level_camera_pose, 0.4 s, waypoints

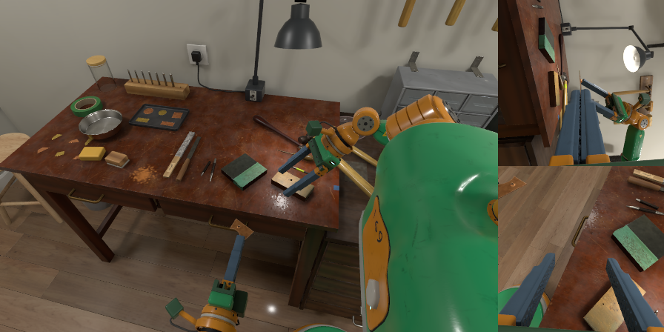R 81 524 447, -67 74 -6, -8 1 100, 66. L -30 529 281, 22 1 97, 1 -100 1, 0. Camera 644, -2 73 69, 100 2 0
R520631362433574494492501600066 L492632320522501597501400501000

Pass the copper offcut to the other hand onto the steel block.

R509626349440572464449501586066
